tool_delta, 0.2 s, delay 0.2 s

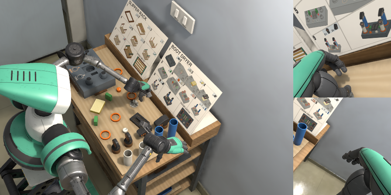R 160 1273 737, 0 100 0, 84 0 54, 96, tips 15 -12 123, 21 106 124, 4 106 125, -13 107 122, -28 104 102. L 60 1517 1236, 1 100 1, -56 1 -83, 29, tips 15 -25 124, 24 -69 125, 6 -69 125, -10 -40 66, -22 -39 60. Base. Camera 2378, 4 77 63, 100 -5 0

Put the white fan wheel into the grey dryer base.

R500500500500500500500 L450518511500500524501t500500500i500500500m500500500r500500500l500500500 B500500500
